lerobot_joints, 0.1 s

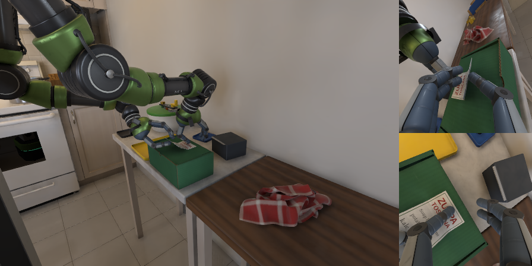R joints -27 23 63 29 -96 31, 547 89 120, 31 28 -91, 94 -23 25, 40, tips 0 -29 145, 12 28 147, -12 29 147. L joints 6 -19 97 44 -75 -36, 441 86 138, 72 -63 -31, -57 -28 -77, 10, tips 0 14 146, 12 -13 147, -12 -13 147. Torso joints 813. Base. Camera 250 -603 436, 39 85 -36, 91 -42 -2
{"right_j1.pos": -26.5, "right_j2.pos": 22.5, "right_j3.pos": 63.4, "right_j4.pos": 29.2, "right_j5.pos": -96.0, "right_j6.pos": 31.0, "right_grip.pos": 32, "right_thumb_x.pos": 0.0, "right_thumb_y.pos": -28.9, "right_thumb_z.pos": 145.5, "right_index_x.pos": 11.5, "right_index_y.pos": 28.4, "right_index_z.pos": 146.8, "right_middle_x.pos": -11.5, "right_middle_y.pos": 28.5, "right_middle_z.pos": 146.5, "left_j1.pos": 5.7, "left_j2.pos": -18.9, "left_j3.pos": 97.2, "left_j4.pos": 44.2, "left_j5.pos": -74.9, "left_j6.pos": -36.4, "left_grip.pos": 8, "left_thumb_x.pos": 0.0, "left_thumb_y.pos": 13.9, "left_thumb_z.pos": 145.7, "left_index_x.pos": 11.5, "left_index_y.pos": -13.1, "left_index_z.pos": 146.6, "left_middle_x.pos": -11.5, "left_middle_y.pos": -13.4, "left_middle_z.pos": 147.2, "t1.pos": 812.9, "forward.pos": 0.0, "left.pos": 0.0, "turn_left.pos": 0.0}

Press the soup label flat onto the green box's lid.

{"right_j1.pos": -26.7, "right_j2.pos": 22.5, "right_j3.pos": 63.0, "right_j4.pos": 29.0, "right_j5.pos": -95.3, "right_j6.pos": 30.9, "right_grip.pos": 36, "right_thumb_x.pos": 0.0, "right_thumb_y.pos": -33.3, "right_thumb_z.pos": 146.7, "right_index_x.pos": 11.5, "right_index_y.pos": 28.3, "right_index_z.pos": 146.1, "right_middle_x.pos": -11.5, "right_middle_y.pos": 28.4, "right_middle_z.pos": 146.5, "left_j1.pos": 5.8, "left_j2.pos": -18.8, "left_j3.pos": 97.0, "left_j4.pos": 44.2, "left_j5.pos": -75.0, "left_j6.pos": -36.4, "left_grip.pos": 8, "left_thumb_x.pos": 0.0, "left_thumb_y.pos": 14.0, "left_thumb_z.pos": 145.8, "left_index_x.pos": 11.5, "left_index_y.pos": -12.5, "left_index_z.pos": 146.7, "left_middle_x.pos": -11.5, "left_middle_y.pos": -13.3, "left_middle_z.pos": 147.2, "t1.pos": 812.5, "forward.pos": -0.1, "left.pos": -0.1, "turn_left.pos": 0.0}
